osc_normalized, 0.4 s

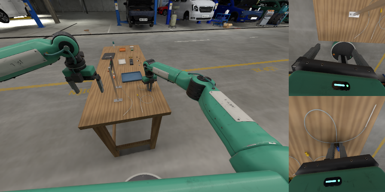R 765 -85 13, -7 -3 -100, 38 -92 0, 16. L 519 246 224, 0 0 -100, 0 -100 0, 110. Camera 139 -3 536, 72 -4 -69, -6 -100 0

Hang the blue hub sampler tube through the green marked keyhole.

[0.053, 0.016, 0.000, 0.014, 0.010, -0.165, 0.71, 0.000, 0.000, 0.000, 0.000, 0.000, 0.000, -1.00]
